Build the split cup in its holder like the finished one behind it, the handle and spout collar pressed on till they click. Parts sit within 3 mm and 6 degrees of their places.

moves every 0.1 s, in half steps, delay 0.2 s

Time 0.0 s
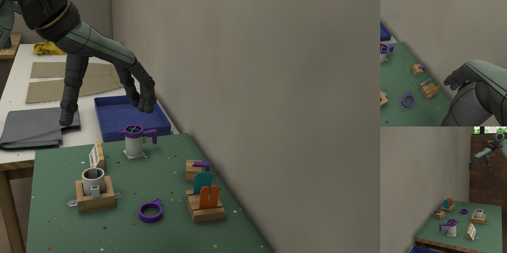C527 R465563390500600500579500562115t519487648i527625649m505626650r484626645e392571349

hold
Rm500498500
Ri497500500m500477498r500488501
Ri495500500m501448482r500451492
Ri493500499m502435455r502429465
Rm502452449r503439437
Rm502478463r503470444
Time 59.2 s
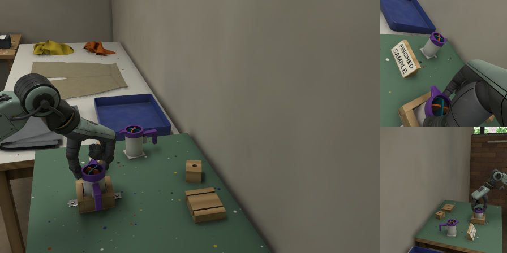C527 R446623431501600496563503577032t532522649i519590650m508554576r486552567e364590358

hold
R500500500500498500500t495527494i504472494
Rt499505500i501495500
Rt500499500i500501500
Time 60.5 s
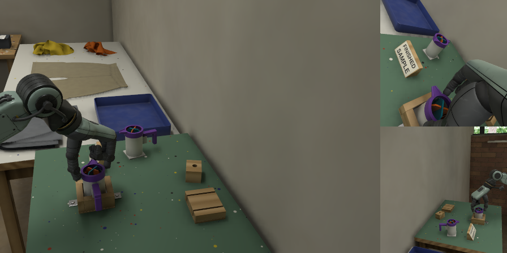C527 R446623431501600495561503579046t525511648i519601650m508552582r487549573e364590358

R500500500500502500500
R500500500500508500500t499501500r500500502
R500502500503514499500m500500501
R501502498503522499500
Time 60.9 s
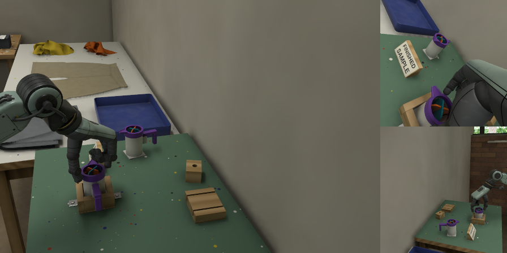C527 R446623431501600495563503578045t520512648i519600650m508552589r487549579e364590358

R499502497503526499500
R498504499504530500500
R498504499504532500500
R500502500503530497500
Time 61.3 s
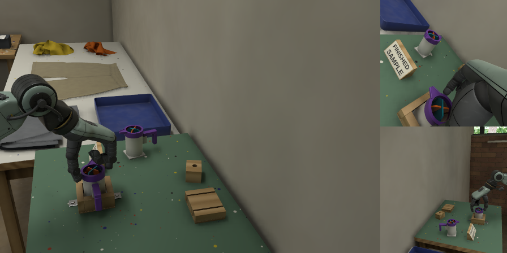C527 R446624430501600498577501563045t519512649i519599650m508552589r487548579e361590356

R501504498503528497500
R501504498503526499500
R500506500502520501500
R500508500500514500500
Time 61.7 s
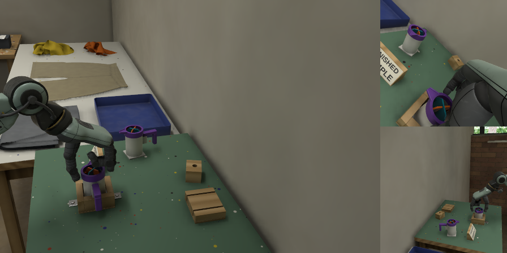C527 R446625430502600500588499547045t519512649i519599650m508552589r487548580e360589355

R498508499
R498506499500502500500
R500502500
hold
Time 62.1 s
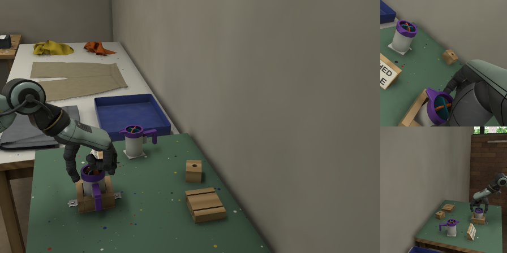C527 R446626430502600500592498539045t519512649i519599650m508552589r487548580e360589354

hold
Rt500503500i500497500
Rt500506500i500495500
Ri500495500
Rt500505500i500495500
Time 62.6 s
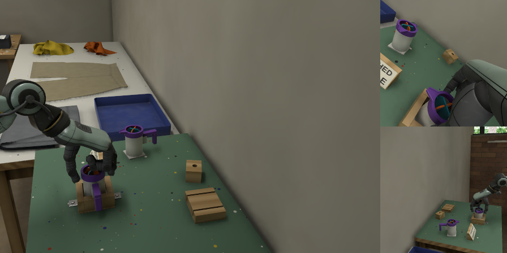C527 R446626430501600501592498538040t519516649i519596650m508552589r487548580e360589355

Rt500499500i500495500
Ri500495500
Rt500505500
Rt502524497i503481497m500500497r500500498
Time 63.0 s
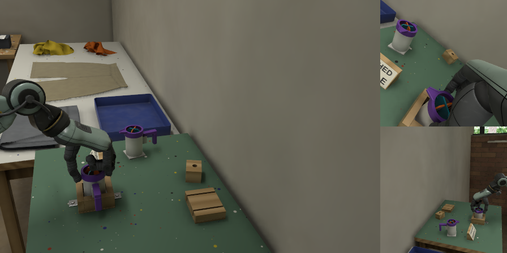C527 R446626430501600501592498538038t519515649i519592650m508552589r487548580e360589355

Rt503540491i505466491m500499496r500500496
Rt504545487i507459486
Rt503542487i506459486m500500496r500500496
Rt503543486i506457485m500500496r500500497
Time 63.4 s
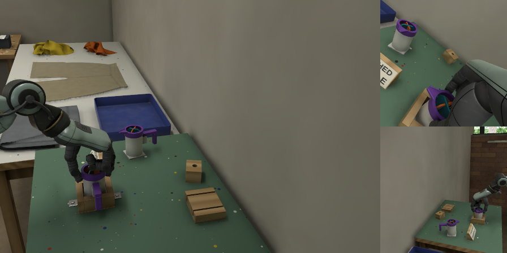C527 R446626430501600500592499538029t521523648i522589650m508551586r487548576e360589354

R499498502501500498500m500500496r500500497
R496496498502500494500m500500496r500501497
R493494497504500491500
R491494496505500489500m500500496r500501497
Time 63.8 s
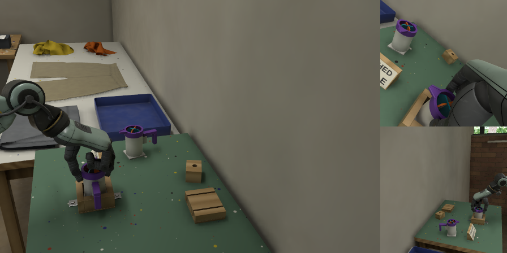C527 R446626430503600501592497538029t520523648i519589649m508552581r487549572e359589354

R491496496505500489500
R491496496505500489500m500501497r500501497
R491498496502500490500
R490500498503500493500
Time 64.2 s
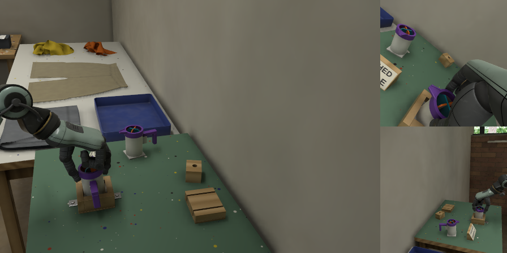C527 R444625430511599504592488538029t520523648i520590650m508552577r487550569e355589349

R490500498502498494500m500502499r500501499
hold
Rt503539487
hold
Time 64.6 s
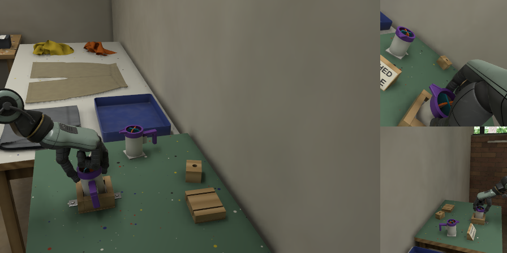C527 R443625429515599505591484538029t520525648i519592650m508554575r487551568e353589346

hold
R493498497
R488500497
R486500497
R487498495
R486496497t503535489
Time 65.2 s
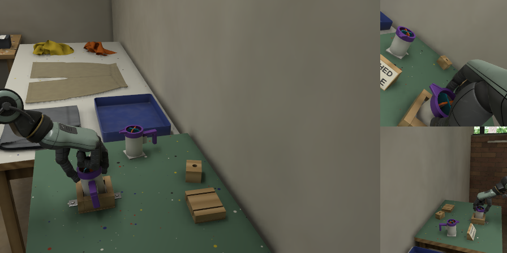C527 R443625429515599506591484538028t520527647i519593650m508554575r487551567e353588345

R488492497
R489490495
R488486497
R486484497t504537487
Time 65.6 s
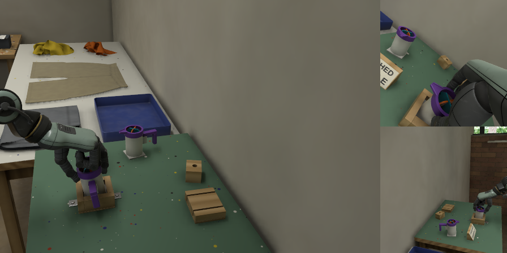C527 R442625429515599505591484538027t520528647i519595650m508554575r487551567e353588345

R487484495
R489482495
R488480497
R488478497
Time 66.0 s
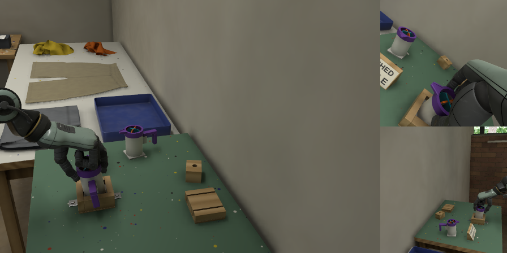C527 R442625429515599505591484538027t520530648i519596650m508554575r487551567e353588345

R489476495
hold
R488478497
hold
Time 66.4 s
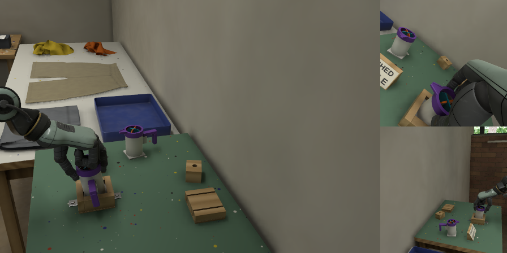C527 R442624429515599505591484538027t520529648i520596650m508554575r487551567e353588345

hold
hold
hold
R496494498
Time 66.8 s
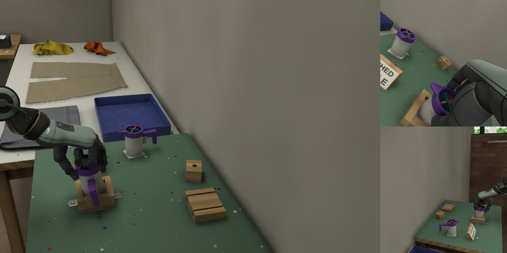C527 R442623429515599505591484538027t520529648i520596650m508554575r487551567e352588345

R504508502
R509518504498500504500
R511514505498500506500
R513510505496502509500
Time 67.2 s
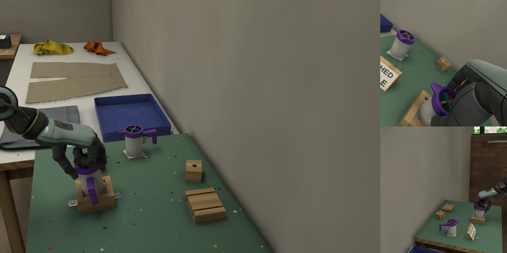C527 R442624429516599506591483538027t520529648i519595650m508554575r487551567e353588346

R516506504495502511500
R513506505497500512500
R511504505498500510500
R511504505497500507500t504541486i507456485
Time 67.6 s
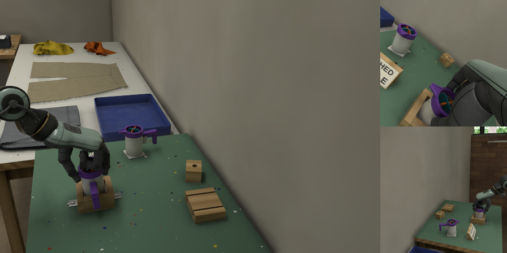C527 R444626430508600503592491538028t520526648i520592650m508554575r487551567e357589351

R509504504497500507500
Rt503540487
R505502504500500500500
hold
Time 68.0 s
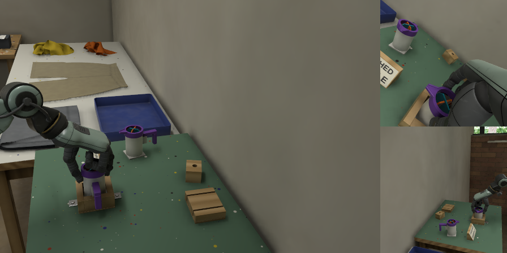C527 R446627430501600501593498538028t522525648i532590651m508554575r487551567e360589354

Rt503542486i493459485
R501500503500500500500
hold
Rt507543485
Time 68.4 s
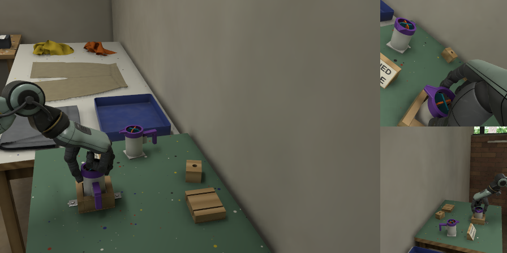C527 R446627430501600500593499536029t520524648i529589650m508554575r487551567e360590355

R501500498
hold
Rt505529493i497471492
Rt501507499i499493499
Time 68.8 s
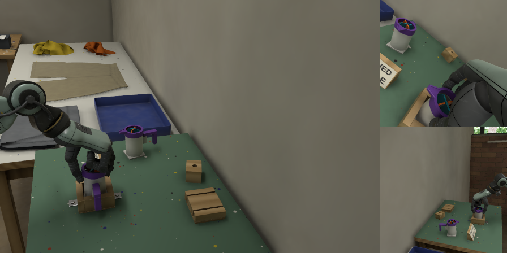C527 R446627430501600500593499537029t521524648i527589650m508554575r487551567e360589355

Rt499500500i501500500
Rt500500499i502501500
Ri502501500
Rt501500500
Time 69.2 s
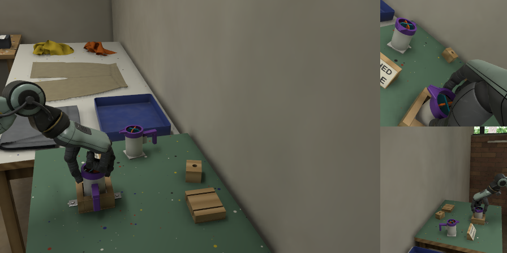C527 R446627430501600500593499537032t520522649i527591651m508554575r487551567e360589354

Rt500497500i501503500
Rt500492500i498509500m500499505r500498504
Rt499487500i495513500m500498509r500497507
Rt499492500i494509499m500498509r500498509
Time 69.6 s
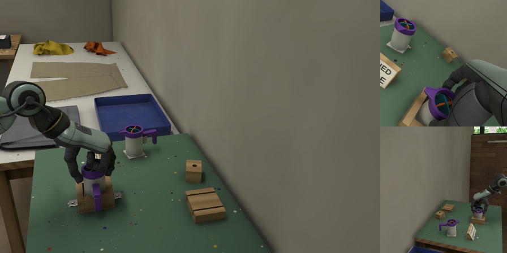C527 R446627430501600500593499537035t521520648i528593651m508554576r487551568e360589354

Rt499497500i494503499m500499508r500499507
Ri497499499m500500505r500500505
R500498500500498500500i498498500m500500504r500500503
R499490502500490500500i499497500
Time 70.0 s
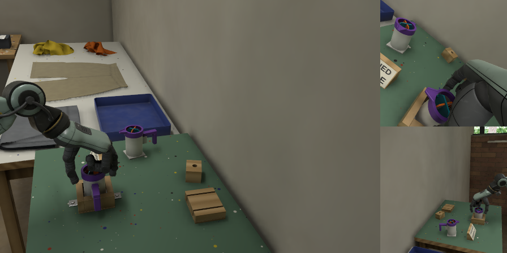C527 R446627430501600501593499537048t519511648i521603650m508552586r487548577e360589354

R498482504501484498500
R499482502501484498500
R498486499500488500500
hold
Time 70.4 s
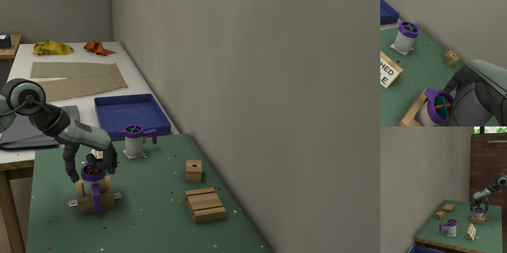C527 R446624430502600501589498546046t519511648i520601650m508552589r487549579e360589354

hold
hold
Rt500504500i500497500
Rt500506500i500494500
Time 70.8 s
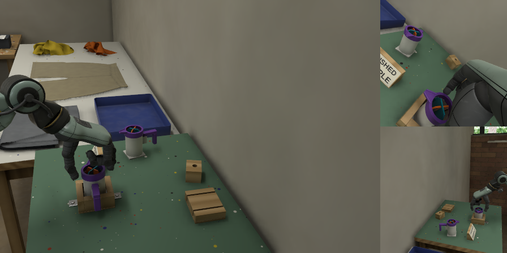C527 R446623430502600501588498548045t519512648i520600650m508552589r487549579e360589354

hold
Rt500505500i500495500
Rt500504500i500495500
Rt500504500i500495500
Rt500500501i500499500
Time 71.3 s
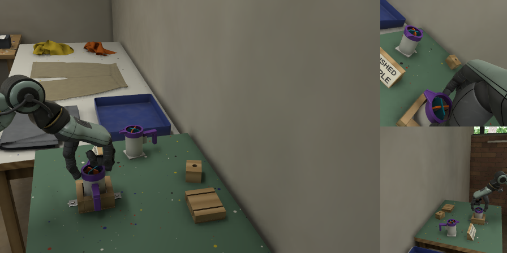C527 R446623430502600501588498548036t519518648i519593650m508552589r487549579e360589354

Rt501506500i501494500m500500499r500500499
Rt501512499i501488499m500500496r500500496
Rt501516498i502485498
Rm500500496r500500496
Rt501517497i502484497m500500496r500500497
R500498500m500500496r500500497
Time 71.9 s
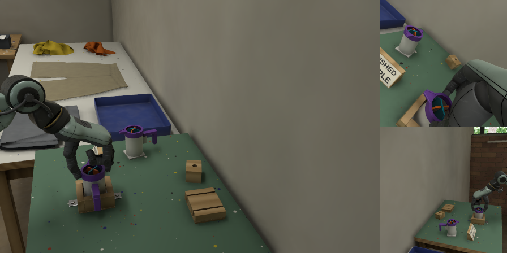C527 R446623430502600501588498548034t519519649i520592650m508552586r487549576e360589354

R500494500m500500496r500501497
R500490500
R500486500500502500500t501516498i502484498m500500496r500501497
R500484500500504500500
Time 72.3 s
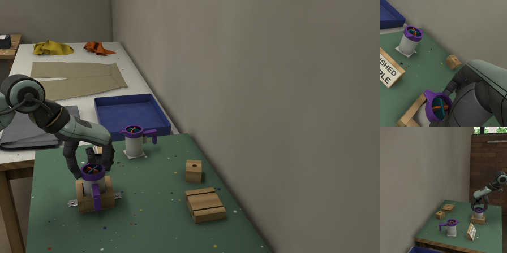C527 R446622430502600501588498548033t519520648i520592650m508552581r487549572e360589355

R500490500500506500500m500501497r500501497
hold
R500504500500502500500
R500510500m500501499r500501499
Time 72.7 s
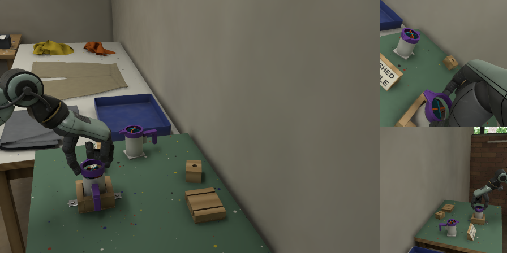C527 R446620430502600501589498545034t519520649i520592650m508553577r487550568e361590355

R500512500
R500508500
R500508500
R500506500
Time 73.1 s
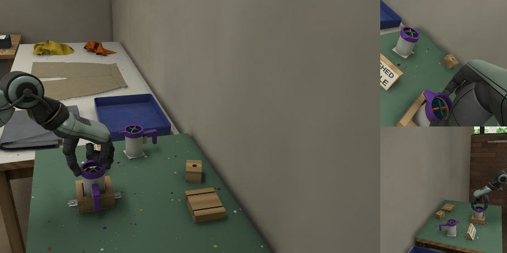C527 R446622430502600501590498544034t519520649i520592650m508554576r486551568e360589355

R500504500
hold
hold
Rt501515498i501485498
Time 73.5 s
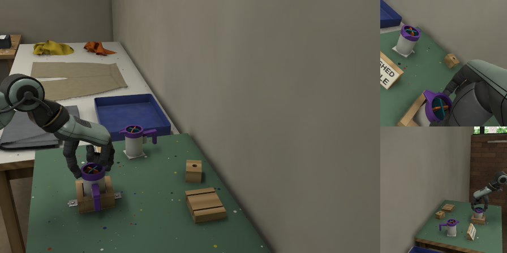C527 R446623430502600501590498544034t519520649i520592650m508554576r486551568e360589355

Rt501507499i501493499
Rt500499500i501500500
Ri501501500
Rt500499500i500501500
hold
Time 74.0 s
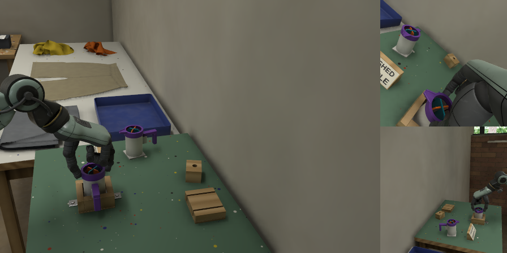C527 R446623430502600501590498544036t519518649i520593650m508554576r486551568e360589355

Rt500498500i500502500
Rt500496500i500504500
Rt500496500i500504500
Rt500498500m500499505r500498504
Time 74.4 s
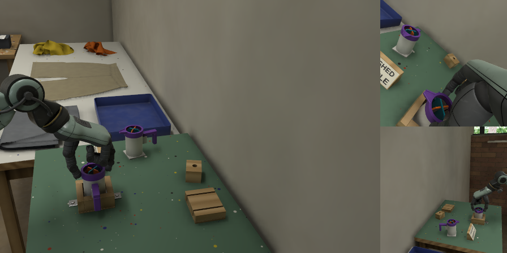C527 R446623430502600501590498544039t519517649i520595650m508554576r486551568e360589355

Rm500500507r500497507
R500492500m500500507r500497508
R500480500m500500507r500499507
R499476502m500499506r500500505
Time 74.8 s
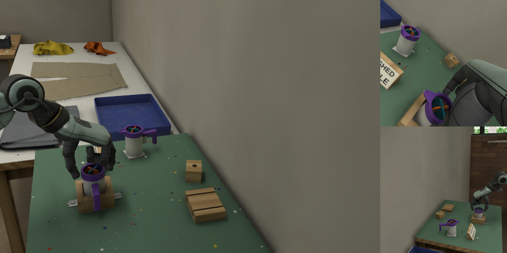C527 R446623430502600501590498544043t519514649i520598650m508553581r487549573e360589355

R499478502m500499505
R500484500r500500502
hold
Rm500500501
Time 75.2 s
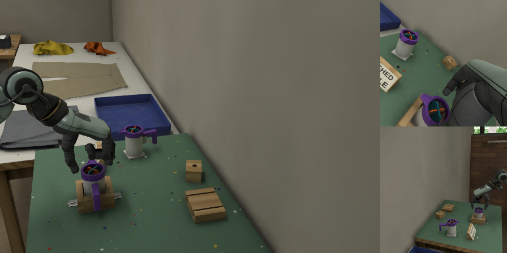C527 R446618431502600501590498544042t519514649i520598650m508553588r487548579e361590356

hold
Rt500501500i500499500
Rt500505500i500496500
Rt500508500i500492500
Rt500510500i500490500
Rt500501500i500498500
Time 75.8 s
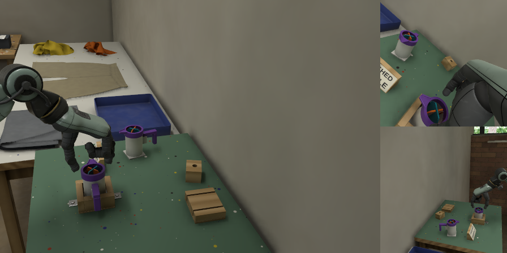C527 R446618430502600501590498544034t519519649i520593650m508552590r487548579e361590356

Rt501513498i501487498m500500498r500500498
Rt500499500i500498500m499500500r500500501
Rt500503500i500497500r500500501
Rt500504500i500496500m500500501r500500501
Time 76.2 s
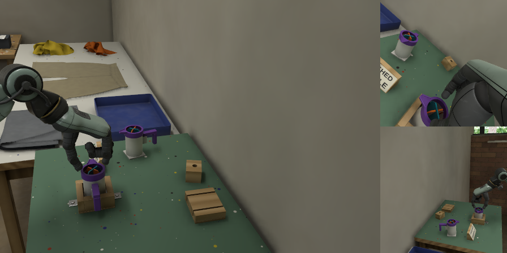C527 R446618430502600501590498544023t520526648i520584649m508552589r487548579e361590356

Rt502521496i503480495m500500497r500500497
Rt500499500i499500500m500500501r500501500
R500506500t500496501m500500501r500500501
R500512500t499489502
